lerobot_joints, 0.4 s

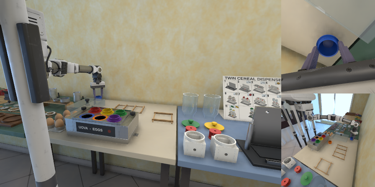R joints -34 89 98 45 85 83 123, 918 142 59, 1 0 -100, -72 70 -1, 50. Torso joints 648. Base. Camera -148 -496 370, 94 23 -23, 24 -97 1
{"j1.pos": -34.4, "j2.pos": 89.4, "j3.pos": 98.4, "j4.pos": 45.4, "j5.pos": 84.5, "j6.pos": 83.0, "j7.pos": 123.5, "grip.pos": 45, "t1.pos": 648.4, "forward.pos": 0.0, "left.pos": 0.0, "turn_left.pos": 0.0}

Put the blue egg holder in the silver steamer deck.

{"j1.pos": -45.8, "j2.pos": 96.4, "j3.pos": 95.7, "j4.pos": 70.8, "j5.pos": 82.2, "j6.pos": 86.2, "j7.pos": 109.8, "grip.pos": 42, "t1.pos": 648.4, "forward.pos": 0.0, "left.pos": -0.1, "turn_left.pos": 0.0}
